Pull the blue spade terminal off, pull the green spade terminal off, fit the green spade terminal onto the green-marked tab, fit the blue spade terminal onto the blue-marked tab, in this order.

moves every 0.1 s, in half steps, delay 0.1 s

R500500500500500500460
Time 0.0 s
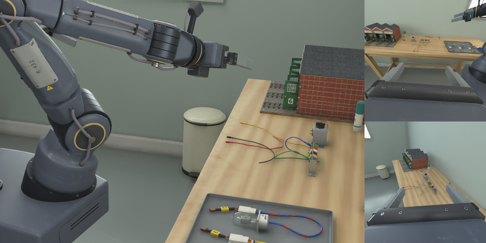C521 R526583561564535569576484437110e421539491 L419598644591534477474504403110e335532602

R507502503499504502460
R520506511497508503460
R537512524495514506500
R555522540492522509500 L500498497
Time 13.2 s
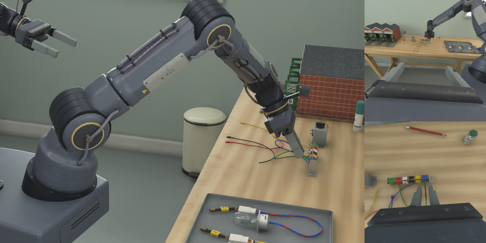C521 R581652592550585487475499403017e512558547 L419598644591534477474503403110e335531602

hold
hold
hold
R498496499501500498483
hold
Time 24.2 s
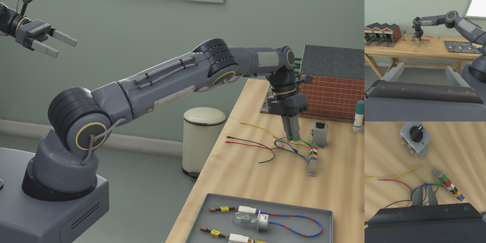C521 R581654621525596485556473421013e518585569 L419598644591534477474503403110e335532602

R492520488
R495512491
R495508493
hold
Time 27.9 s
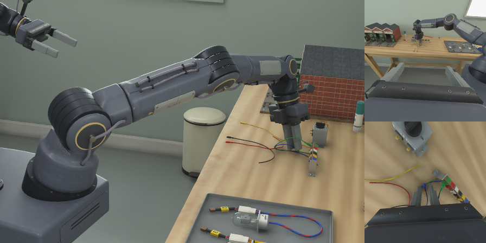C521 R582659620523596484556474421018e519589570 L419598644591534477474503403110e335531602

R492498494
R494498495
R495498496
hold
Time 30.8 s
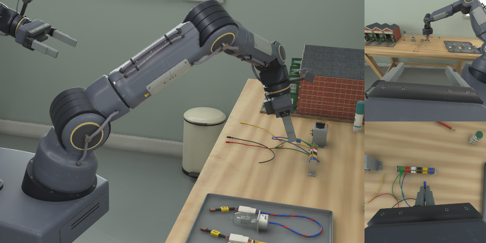C521 R575645597534593486486490402002e514560546 L419598644591534477474503403110e335532602

R500520484503506497500
R499512489
hold
hold
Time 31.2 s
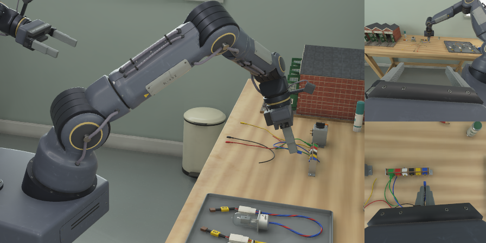C521 R576650593535593485480492402002e514560545 L419598644591534477474503403110e335532602

hold
hold
R498498499
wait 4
R498498499493498505500
R500498497484496510500
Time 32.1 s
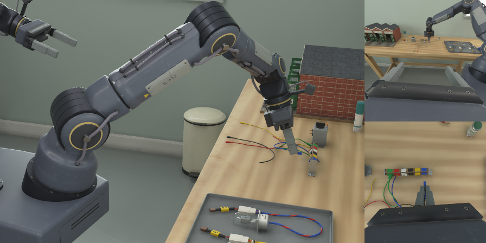C521 R576650593535593485480492402002e514560545 L419598644591534477474503403110e335532602

R501500498476492514500
R503500497472490516500
R503500497468488518500
R504498495467488519500
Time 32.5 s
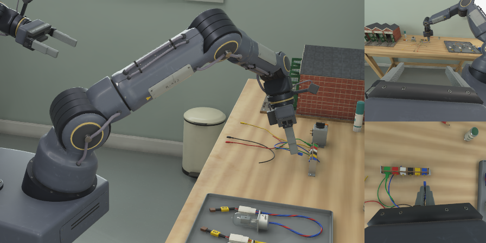C521 R576651593527592473486476404002e516566551 L419598644591534477474503403110e335532602

R503498497467488519500
R503498497468490518500
R501498496469490516500
R501498496471490517500
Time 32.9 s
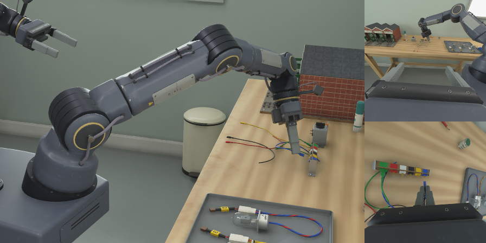C521 R577651592518587454499454411002e518577562 L419598644591534477474503403110e335532602

R503498497472490516500
R503500497477492512500
R500498497484494507500
R497498497491496505500
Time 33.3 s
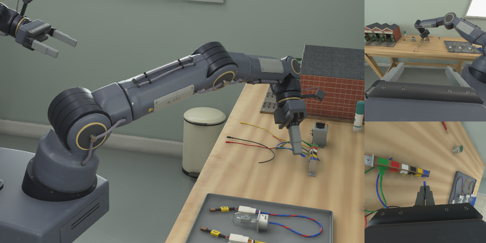C521 R578651592512579439510438422002e517589572 L419598644591534477474503403110e335531602

hold
R498498499
hold
hold
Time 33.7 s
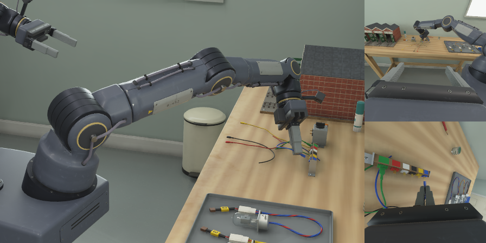C521 R578651592511576436513435425002e517592575 L419598644591534477474503403110e335531602

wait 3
R501500496492494501500
R502500494485488503500
R503502497486490502500
R503500497
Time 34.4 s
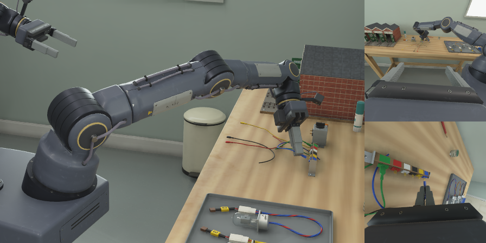C521 R579651591513572432518431430002e516594576 L419598644591534477474503403110e335532602

R505500494
R505502494
R504502495
hold
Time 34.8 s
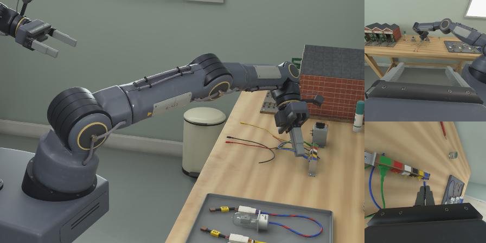C521 R580651591514571431518430431003e516596578 L419598644591534477474503403110e335531602

hold
R505502494
R509504492501498498500
R510506490
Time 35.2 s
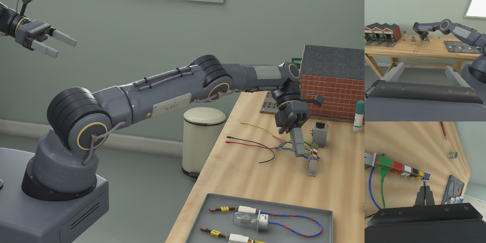C521 R580651591514571431518430431003e516597578 L419598644591534477474503403110e335531602

R514508488
R518510487501500496500
R521512486
hold
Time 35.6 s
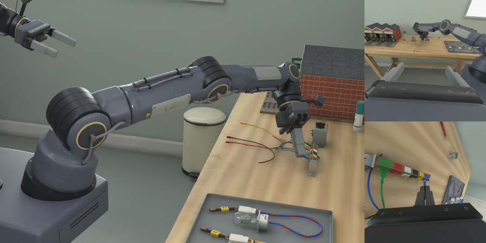C521 R580652591514571431518430431002e516598578 L418598645591534477474503403110e335532602

L503498497
hold
hold
R520510488
R521512486
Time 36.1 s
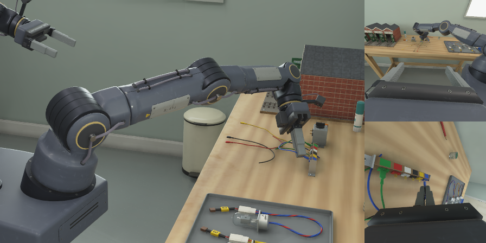C521 R580652591514571431518430431002e515599579 L418598645591534477474503403110e335532602

hold
R518510487
hold
L504498495
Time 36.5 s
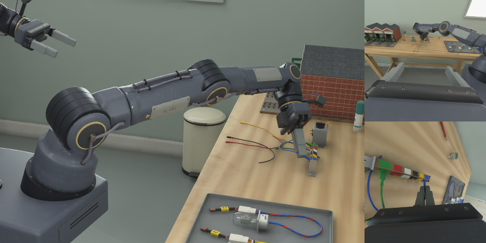C521 R581652591514571431517430431002e515600579 L418598645591534477474503403110e335532602

hold
R509504492501498498500
R501500496500498500500
R497498497
R493496499500500500500
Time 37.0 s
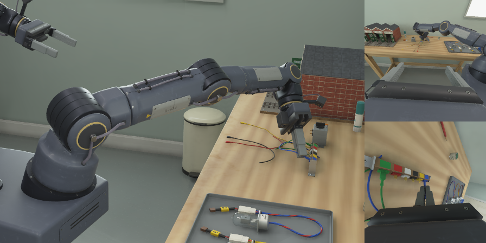C521 R581652591514572431518430431002e516599579 L419598644591534477474503403110e335532602

hold
L497500497
L496500499
hold
R494496498500502500515
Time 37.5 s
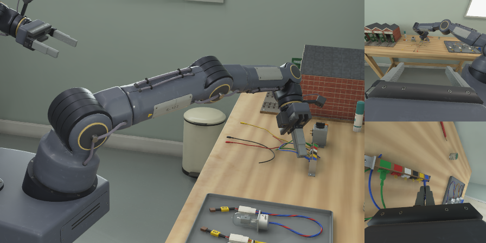C521 R581652591514571432518430431002e516597578 L419598644591534477474503403110e335531602

R496498499
R497498497500500500500
hold
hold
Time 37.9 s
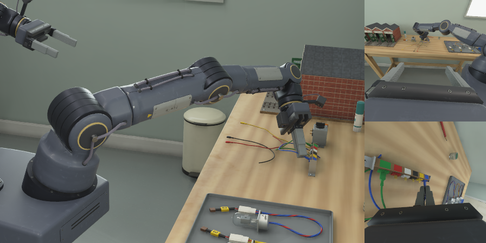C521 R581652591514571431518430431006e516598578 L419598644591534477474503403110e335531602

hold
hold
hold
R495492503
R488484511
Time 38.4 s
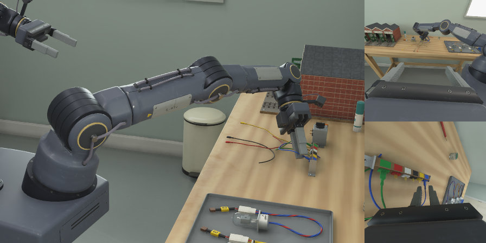C521 R581652591514571431518430431017e516598578 L419598644591534477474503403110e335531602

R480470522
R473458530503502500500
R471448533513506497500
R470446525523512493500
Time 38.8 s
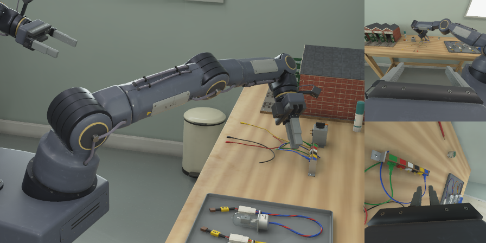C521 R577646596514572432517431430017e514596581 L419598644591534477474503403110e335531602

R472440513530516491500 L497498497
R475442503532516492500
R477446500529514493500
R480452499525512494500
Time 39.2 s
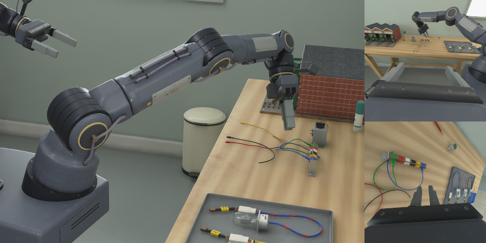C521 R572634599512584447506446416017e514579572 L419598644591534477474503403110e335531602

R484466500518508497500
R492478501511506499500e493478487
R494490501506504499500
R497496500
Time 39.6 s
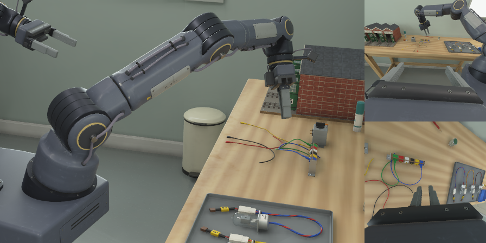C521 R570628599511589456500456410017e514569564 L419598644591534477474503403110e335532602

hold
hold
hold
hold
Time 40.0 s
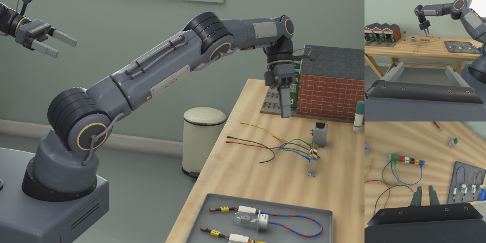C521 R570628599511589457499456410017e513569564 L419598644591534477474503403110e335532602

hold
hold
hold
hold
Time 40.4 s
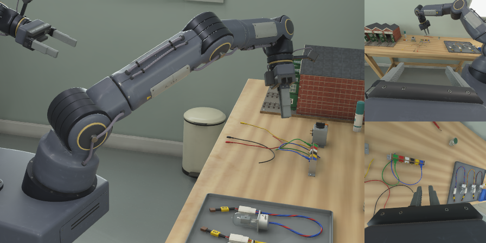C521 R570628599511589456499456410017e513569564 L419598644591534477474503403110e335532602

done
